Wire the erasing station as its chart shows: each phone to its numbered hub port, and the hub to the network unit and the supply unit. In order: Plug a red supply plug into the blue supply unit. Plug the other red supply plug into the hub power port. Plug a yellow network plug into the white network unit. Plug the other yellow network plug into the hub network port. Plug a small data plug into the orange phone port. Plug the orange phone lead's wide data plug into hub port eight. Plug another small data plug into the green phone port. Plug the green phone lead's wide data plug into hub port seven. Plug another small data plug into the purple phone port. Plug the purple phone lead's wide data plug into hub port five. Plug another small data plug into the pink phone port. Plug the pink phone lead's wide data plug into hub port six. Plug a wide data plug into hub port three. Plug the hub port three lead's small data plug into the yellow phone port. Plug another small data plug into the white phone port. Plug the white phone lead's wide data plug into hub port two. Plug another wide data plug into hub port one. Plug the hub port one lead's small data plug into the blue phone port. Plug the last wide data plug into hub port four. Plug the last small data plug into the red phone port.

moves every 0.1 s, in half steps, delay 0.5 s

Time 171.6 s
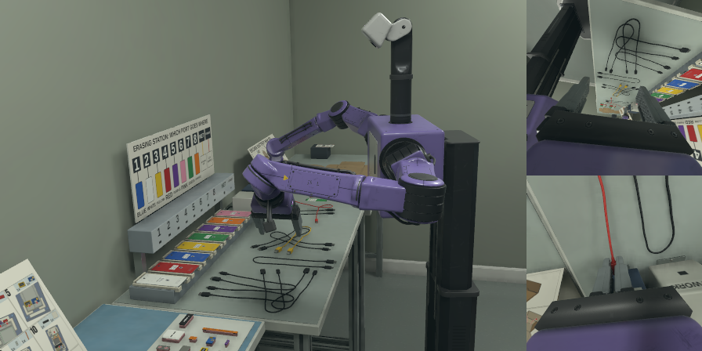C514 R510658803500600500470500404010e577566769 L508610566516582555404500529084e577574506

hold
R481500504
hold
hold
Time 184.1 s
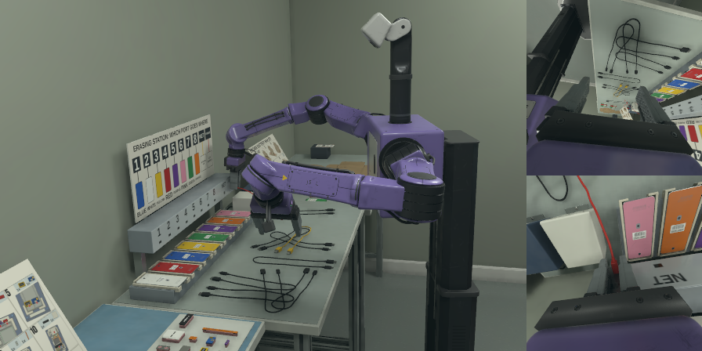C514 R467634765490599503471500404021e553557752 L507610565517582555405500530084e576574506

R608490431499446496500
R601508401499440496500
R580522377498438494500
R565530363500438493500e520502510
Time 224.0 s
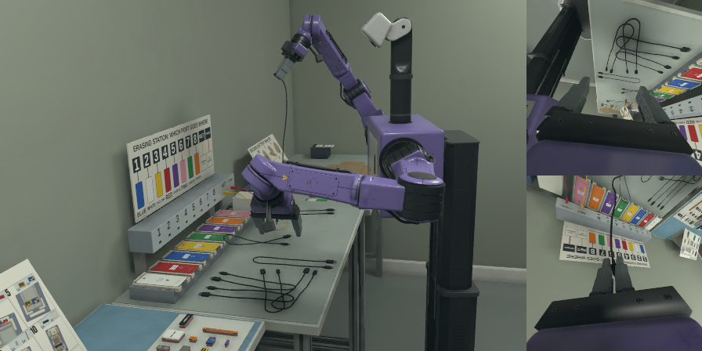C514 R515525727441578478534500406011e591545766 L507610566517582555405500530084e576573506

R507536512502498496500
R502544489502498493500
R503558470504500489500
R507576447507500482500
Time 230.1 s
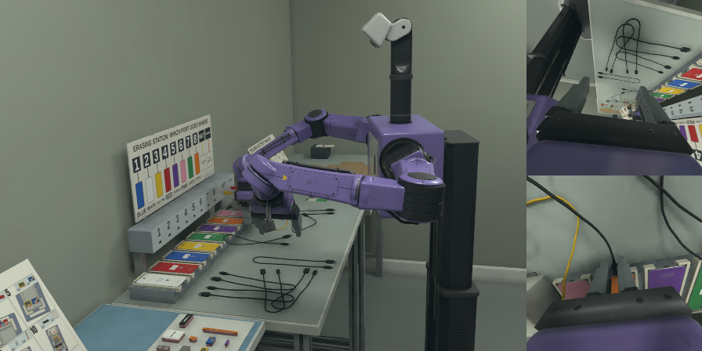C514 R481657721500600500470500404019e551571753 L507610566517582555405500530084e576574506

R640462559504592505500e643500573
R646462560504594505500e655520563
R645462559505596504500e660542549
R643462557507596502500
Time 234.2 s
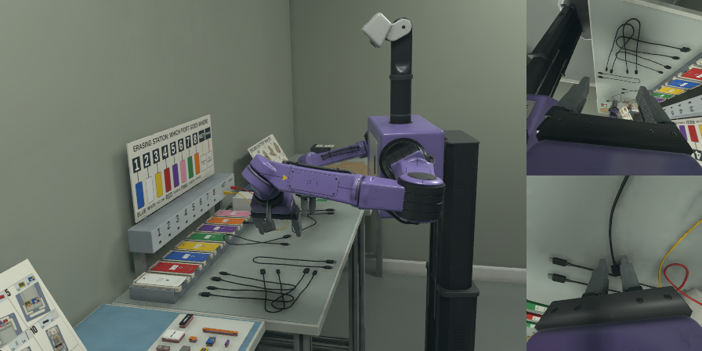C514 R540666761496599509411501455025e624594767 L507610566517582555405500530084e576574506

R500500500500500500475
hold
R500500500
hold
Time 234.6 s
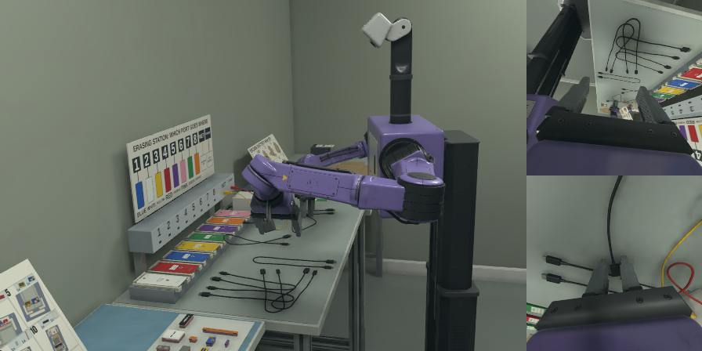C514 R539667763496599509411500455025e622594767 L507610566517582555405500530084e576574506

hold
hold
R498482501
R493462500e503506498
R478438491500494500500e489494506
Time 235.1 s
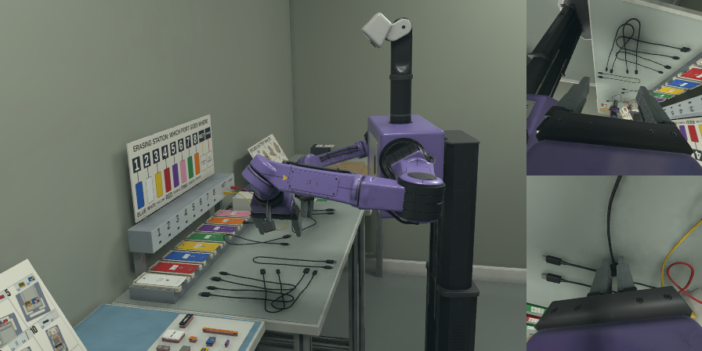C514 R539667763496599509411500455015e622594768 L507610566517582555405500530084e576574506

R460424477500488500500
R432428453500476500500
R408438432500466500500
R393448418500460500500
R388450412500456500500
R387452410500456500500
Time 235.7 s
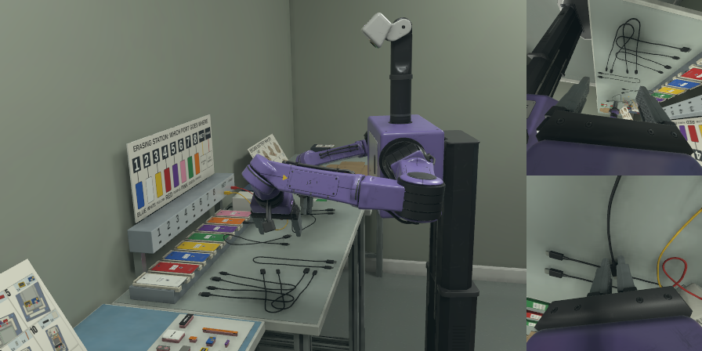C514 R538662763495599509411500455015e622594767 L507610566517582555405500530084e576574506

R386450408498456501500
R384452407498456501500
R384452407498456501500
R384452407498456501500e380444438
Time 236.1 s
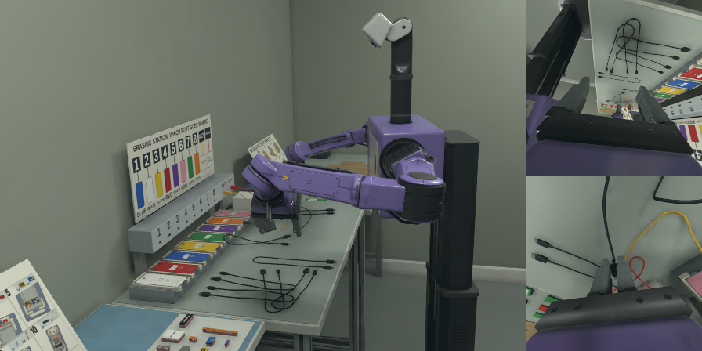C514 R524651753494599509420501440015e607583773 L508610566517582555405500530084e576574506

R384452407498456501500e389462433
R385456414497458502500
R387464427497462502500
R394478452500472503500
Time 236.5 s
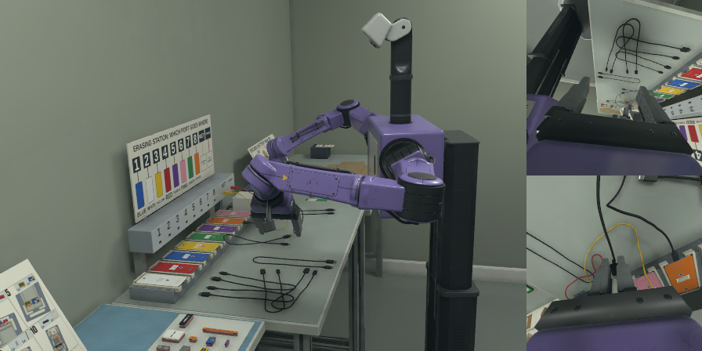C514 R506643739493599507437501423015e582563769 L507610566517582555405500530084e576574506

R402490479500482503500
R413502501500490503500e445522454
R424508515e454530462
R436510518
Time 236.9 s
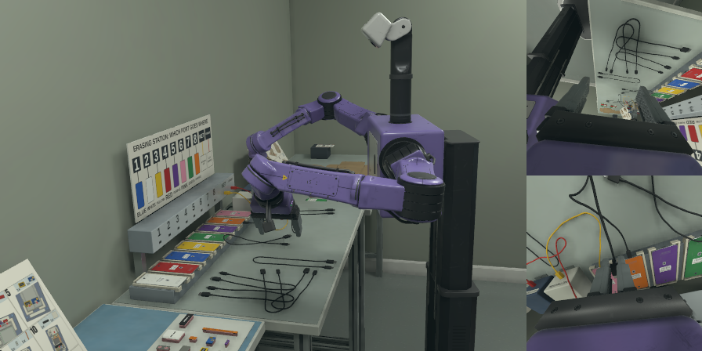C514 R487636724492600505458501409015e562554758 L507610566517582555405500530084e576573506

R449510519
R461506515
R471502512
R479500508
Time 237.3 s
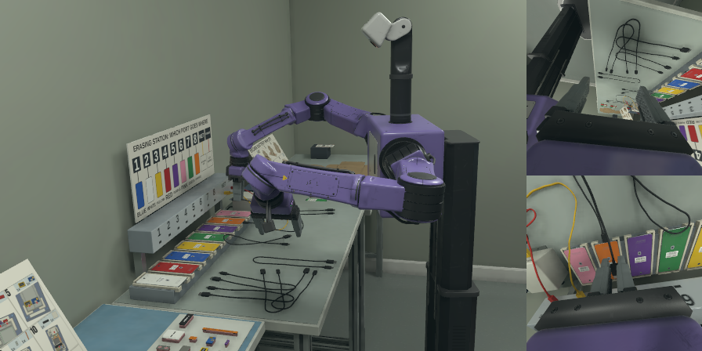C514 R470633718491600503470500405015e550555748 L507610565517582555405500530084e577573506

R480500507
R480502507
R478500507
R479500508
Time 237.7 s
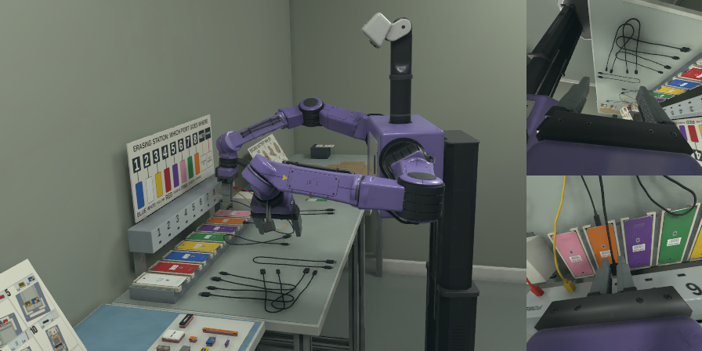C514 R461634720490599503471500404015e544559743 L507610566517582555405500530084e576574506

R476500508
hold
R480502507
hold
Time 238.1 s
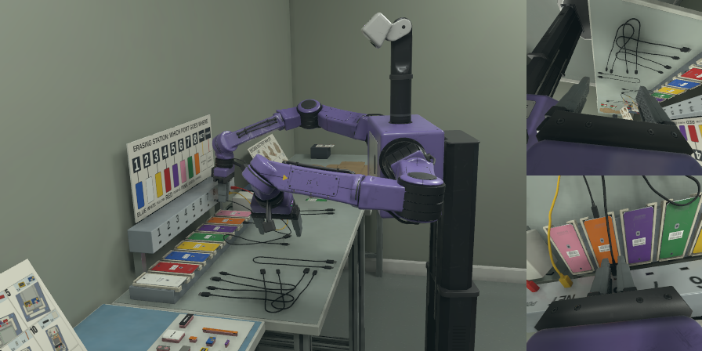C514 R458634722490599503471500404015e542560740 L508610566517582555405500530084e576574506

hold
hold
hold
hold
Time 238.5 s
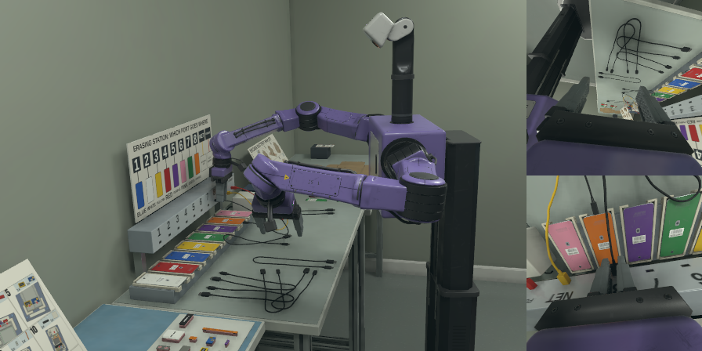C514 R456634722491600503471500404015e540562738 L508610565517582555405499530084e576574506

hold
hold
hold
hold
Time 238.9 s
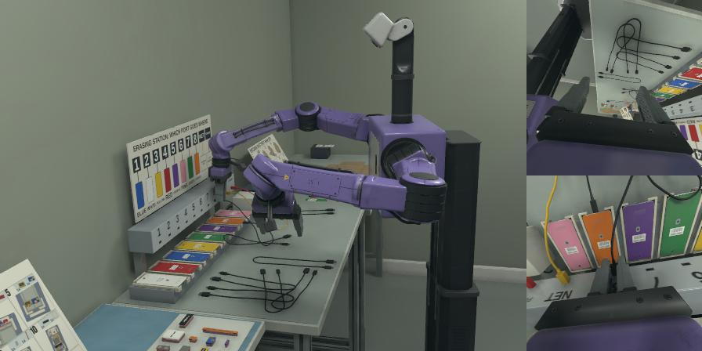C514 R455634722491600503471500404015e540562738 L508610565517582555405499530084e576574506

hold
hold
R494502502
R498502501500500503511
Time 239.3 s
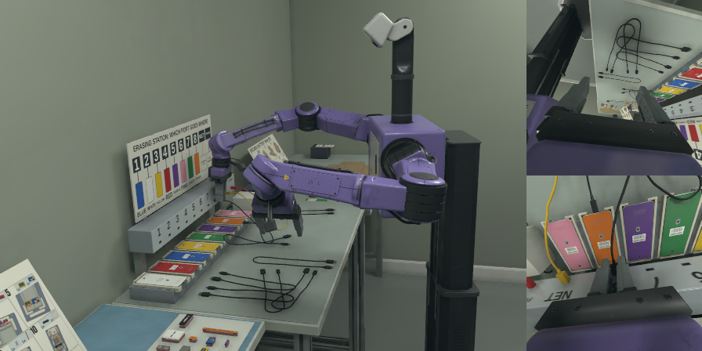C514 R455634722491600503471500404015e540562738 L508610565517582555405499530084e576574506

R500502500
R503502500501500502500
hold
R504496499
R503492500
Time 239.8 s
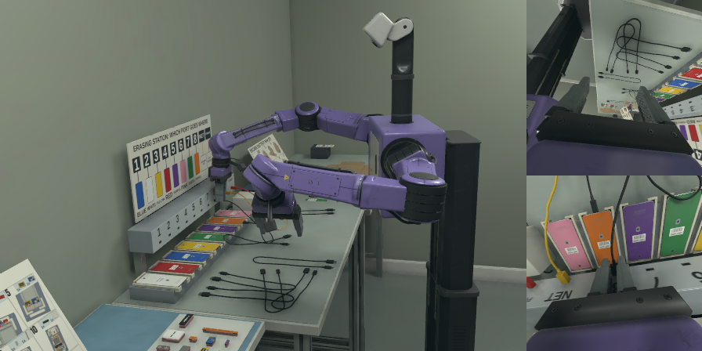C514 R455634722491600503471500404015e540562738 L508610565517582555405499530084e576574506

R500486500500500500514
R506474498500494500500
R518462494499486498500e520484520
R538462487499460498500e529486535
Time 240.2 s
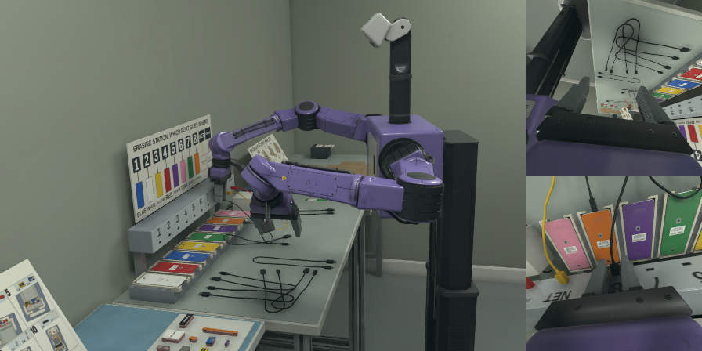C514 R455635722490599503471500404026e541561739 L507610566517582555405500530084e576574506

R557474482500436497500e535492546
R566486478500416497500e541496551
R570494477499408496500e543502550
R568500471499406496500e538508544
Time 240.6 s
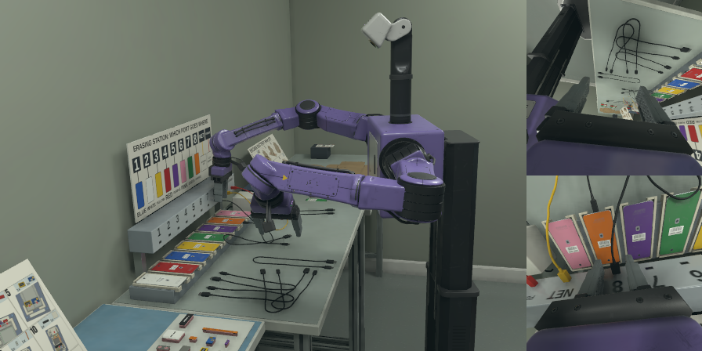C514 R456633722490599503471500404040e541560739 L507610566517582555405500530084e576574506

R566506468501406494500e532512536
R563514465502404496500e523516527
R561522461502404496500e520516523
R560528460502404496500e513520518
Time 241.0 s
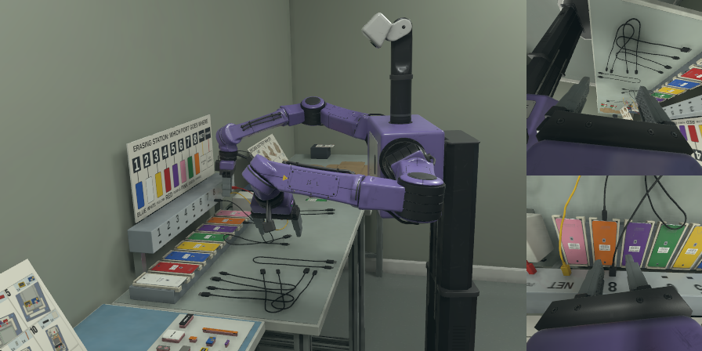C514 R463628720490599501500501400040e547558746 L508610566517582555405500530084e576574506

R557530457502406496500e511520514
R556530458503406498500e504522509
R556530458503406498500e503522508
R556530458503406498500e503522508
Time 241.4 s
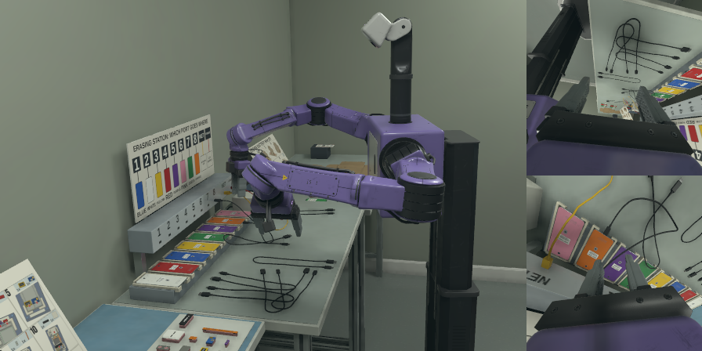C514 R474628715493600496552500415040e553559752 L507610566517582555405500530084e576573506

R556532458503406498500e502522506
R556530458502406499500e500520503
R554532459503406500500e500522503
R554530459503406500500e498520501
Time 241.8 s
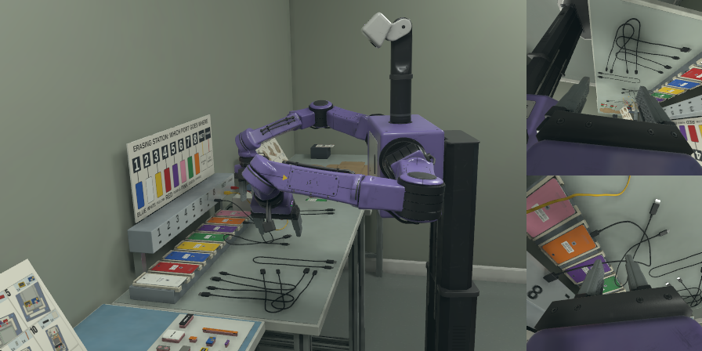C514 R484633708497600495589500454040e555562755 L507610566517582555405500530084e576574506

R554530459503406500500e500520503
R556530458503406500500e498518501
R554532459501406502500e498520501
R553538460501410502500e496528498
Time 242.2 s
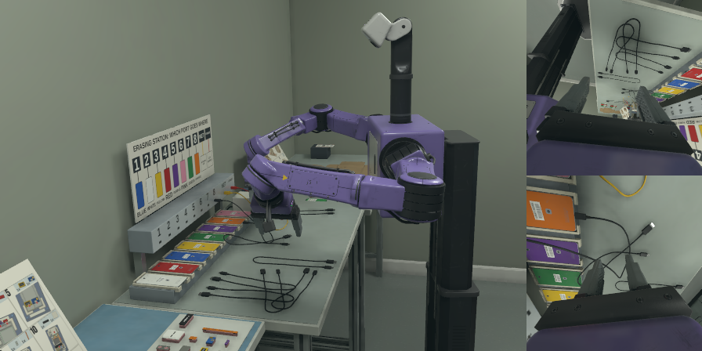C514 R493638701500600497600500507040e555566756 L507610566517582555405500530084e576573506

R548544464501418502500
R533550475501442502500
R519548486
R508536494500488500500
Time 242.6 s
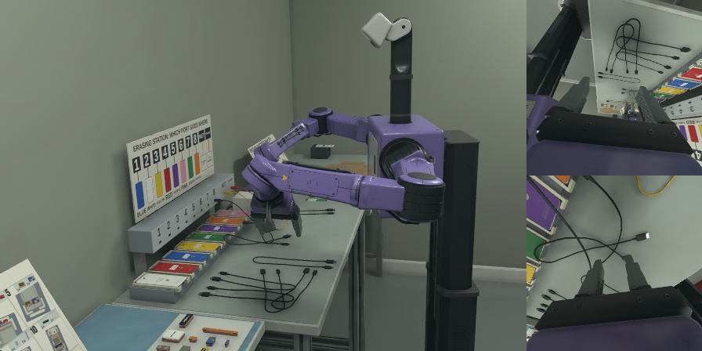C514 R502643694501600499582500557040e555569757 L507610566517582555405500530084e576574506

R502520499
hold
hold
hold
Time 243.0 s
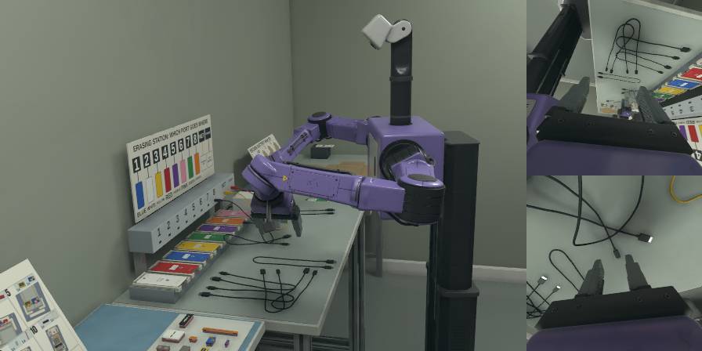C514 R510650688500600500547500589040e554574756 L508610566517582555405500530084e576575506

R500520503498490501488
R498542507498482501500
R497560510500478500500
R496562508500482500500
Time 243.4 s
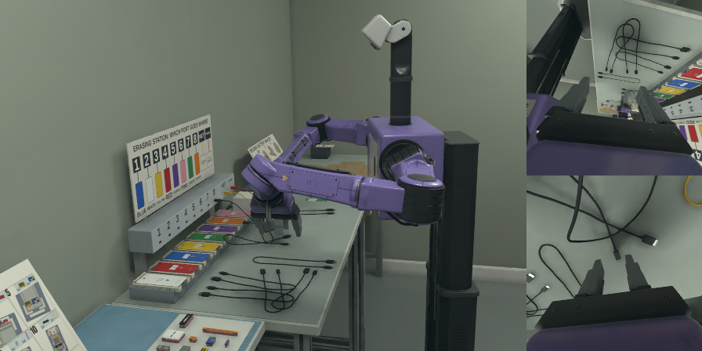C514 R511655687500600500542500591040e553576755 L507610566517582555405500530084e576575506

R498552504500488500500
R500538500
R500520500
R501510502
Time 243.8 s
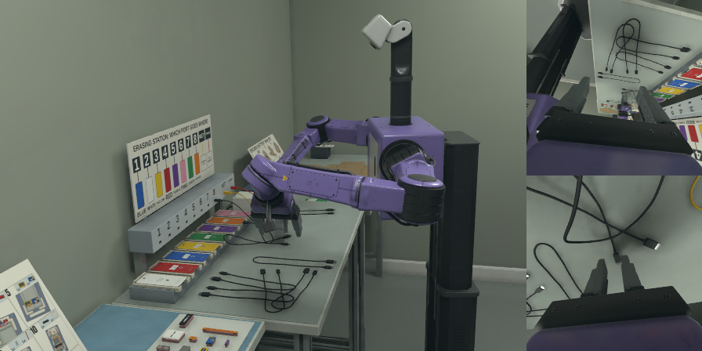C514 R510658688500600500536500593028e553577755 L508610565517582555405500530084e576575506

hold
R501500502500500500472
R500500500
hold
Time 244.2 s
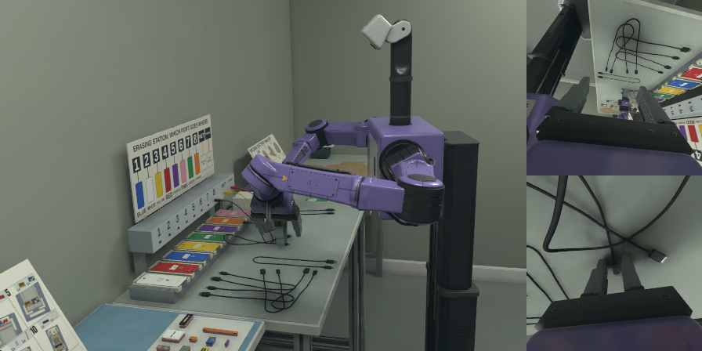C514 R510667688500600500530500595028e552581754 L507610566517582555405500530084e576575506

hold
hold
hold
R504490499e506504505
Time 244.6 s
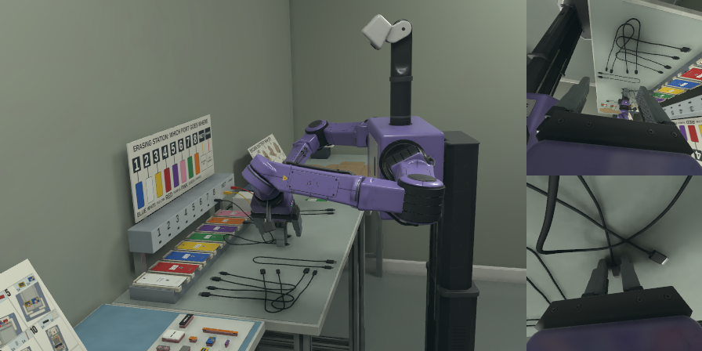C514 R510668689500600500530500595012e552581754 L507610566517582555405500530084e576575506

R510482497
R526474491
R544474482
R564480472
R577490466
R585496460e499502498
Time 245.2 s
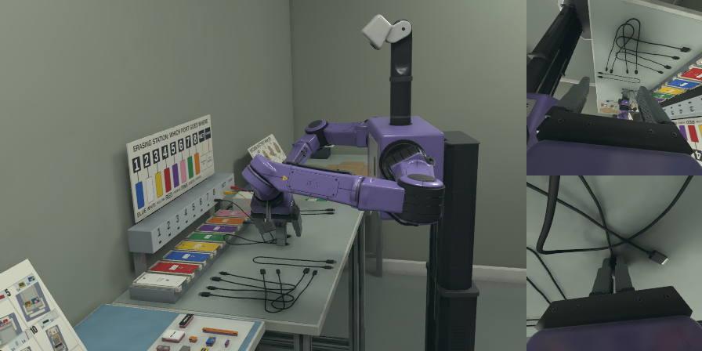C514 R510667689500600500530500595011e552581754 L507610566517582555405500530084e576574506

R590498460e496506495
R591492458499502498500
R591482461498508497500
R581458471498522494500
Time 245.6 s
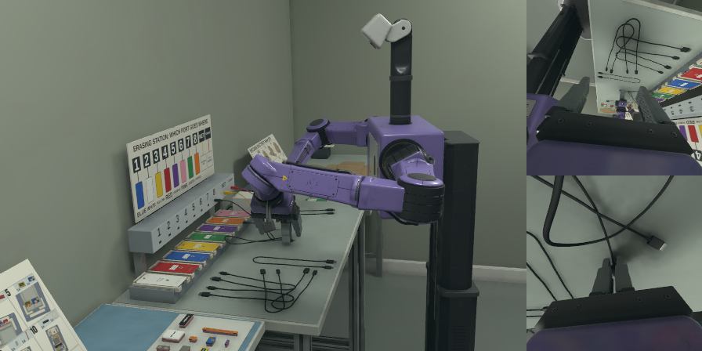C514 R516663686500600500530500595011e554580756 L507610566517582555405500530084e576574506

R567430482496538491500e510466510 Le500502500
R539404498495552486500e529450525
R516388511492560486500e548444537
R498378521491564484500e561446541
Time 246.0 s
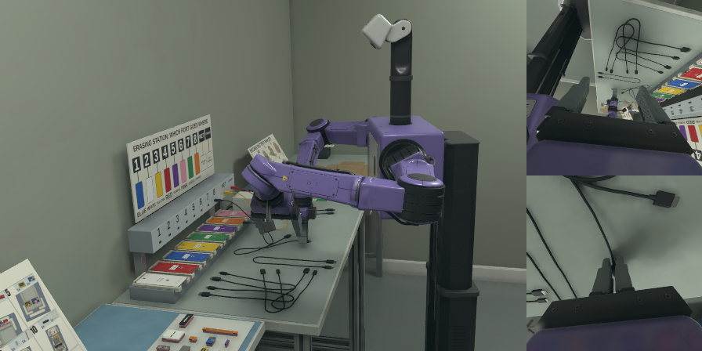C514 R530663679500600500530500595011e554580755 L507610566517582555405500530084e576574506

R489374526489566486500e570450540
R486372528488568487500e577458539
R484372532486570488500e583468537
R486370538484574489500
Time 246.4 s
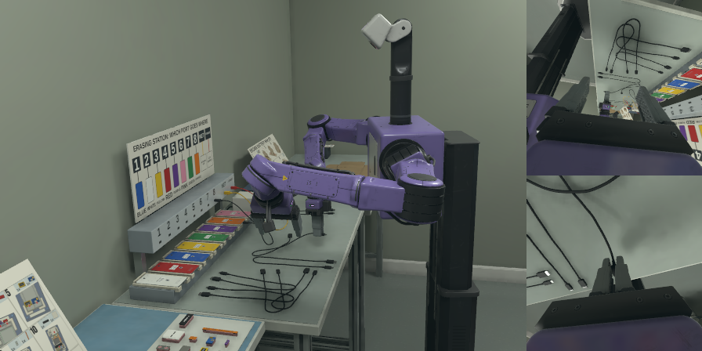C514 R542653676503600497546501589011e555575757 L507610565517582555405500530084e576574506

R484372545483576490500
R483372550481580492500
R481372557480582493500
R480372560479582496500
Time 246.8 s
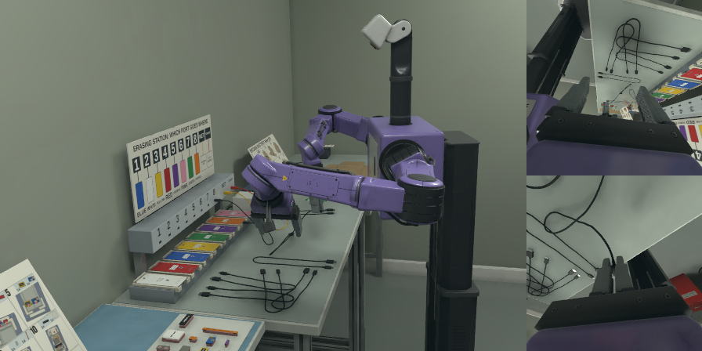C514 R541633680508599489575501566011e566567763 L507610566517582555405500530084e576575506

R477372562477584500500
R475372564477584503500
R474374565478582504500
R475378564479578506500
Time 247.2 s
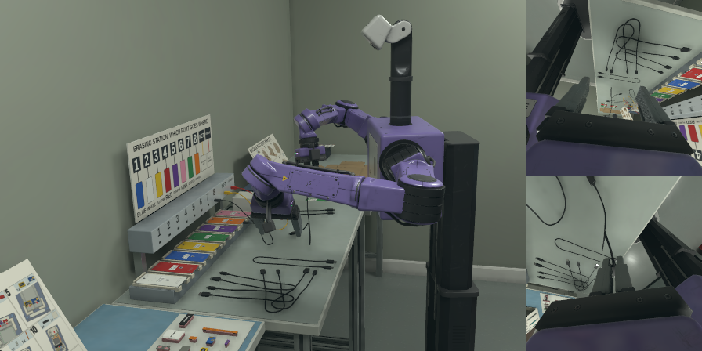C514 R539612686505597476596501528011e582564769 L507610566517582555405500530084e576575506

R477386562483574508500
R480394560484566509500
R486404558487560510500
R489412556489552508500
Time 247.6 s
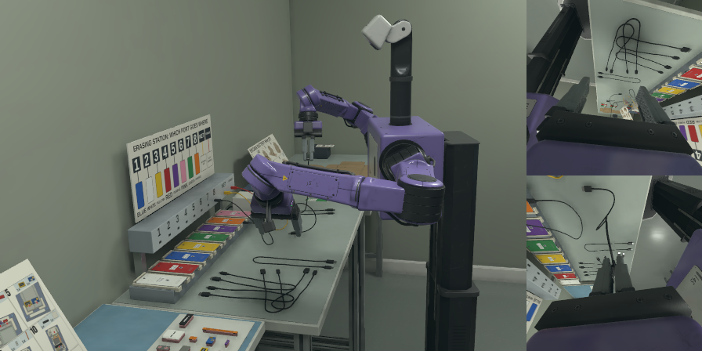C514 R536594695494594466599501487011e595568772 L507610566517582555405500530084e576575506

R493420553492548509500
R493428550493544508500
R495432546494540509500
R497434545496538508500
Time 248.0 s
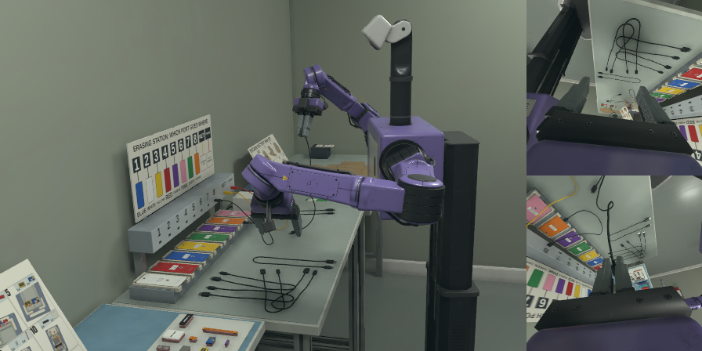C514 R532574705475589463584501445011e600569773 L507610566517582555405500530084e576575506

R498434547496536508500
R498434547496538508500
R497430545497536510500
R498418537497532510500
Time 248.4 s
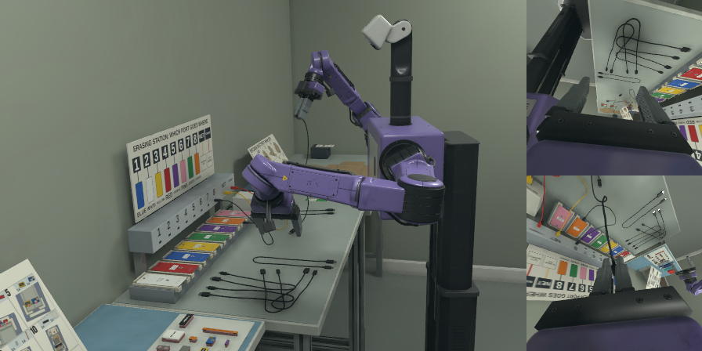C514 R530560715460585467563500423011e601568773 L508610566517582555405500530084e576575506

R499404526498526507500e475444487
R500396513499520506500e468434481
R498396504500514503500
R497410500500510503500
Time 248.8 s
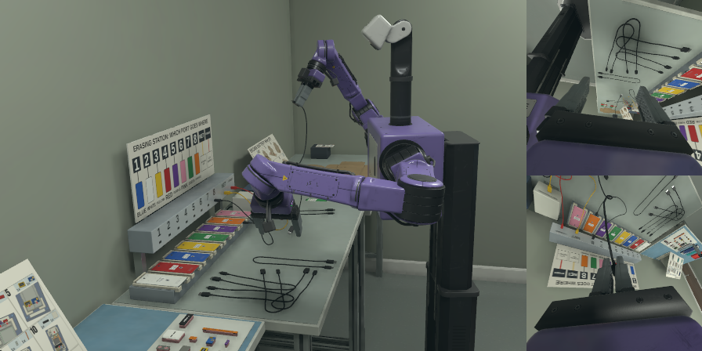C514 R530547723449582476543500410011e600565772 L507610566517582555405500530084e576575506

R498426501500508503500
R500454500
R501476502
hold
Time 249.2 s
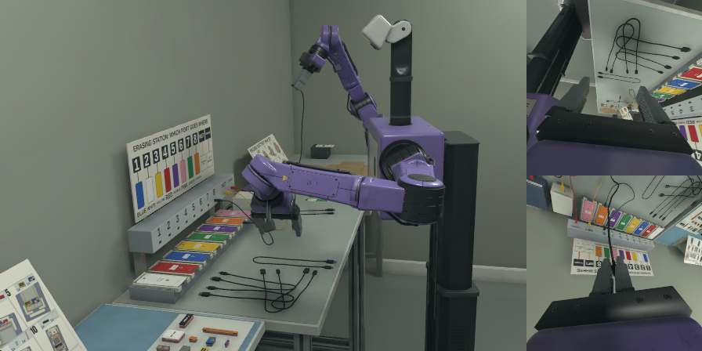C514 R530535729442580483528500404011e597557771 L508610566517582555405500530084e576575506

hold
hold
hold
hold
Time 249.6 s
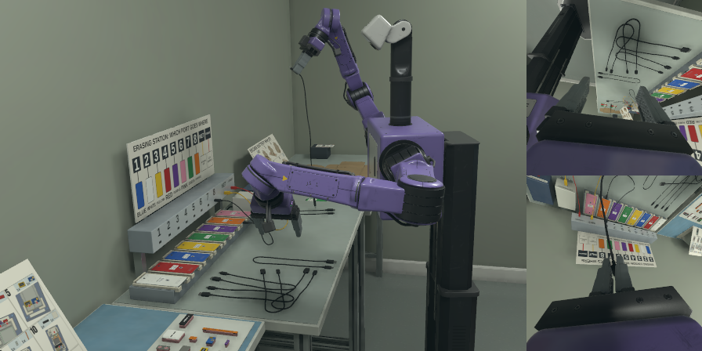C514 R529520729440579486523500403011e594548767 L507610565517582555405500530084e576575506

hold
hold
hold
hold
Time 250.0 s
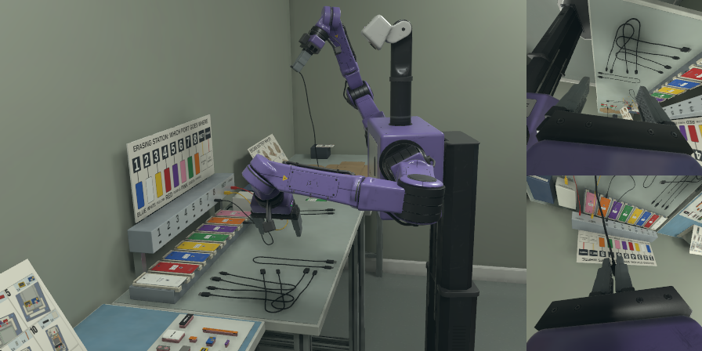C514 R529519729440579486522500402011e594547766 L507610566517582555405500530084e576575506

hold
hold
hold
hold
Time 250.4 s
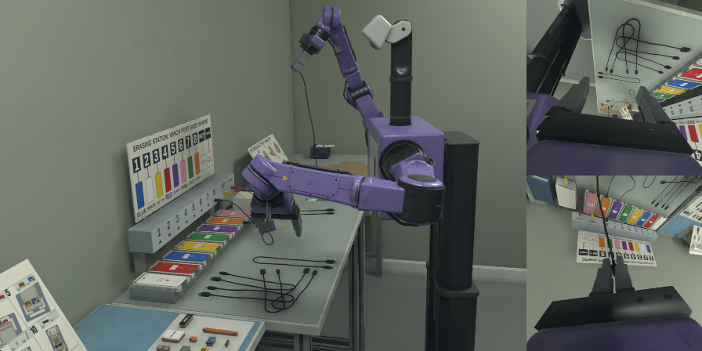C514 R529519729440579486522500402011e594547766 L507610566517582555405500530084e576575506

hold
hold
hold
hold
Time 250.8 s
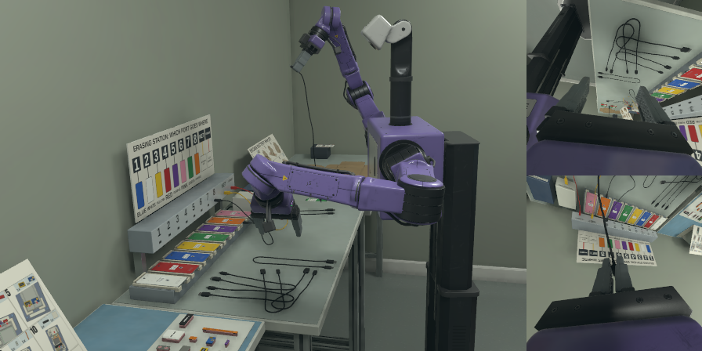C514 R529519729440579486522500402011e594547766 L507610566517582555405500530084e576575506

hold
hold
hold
hold
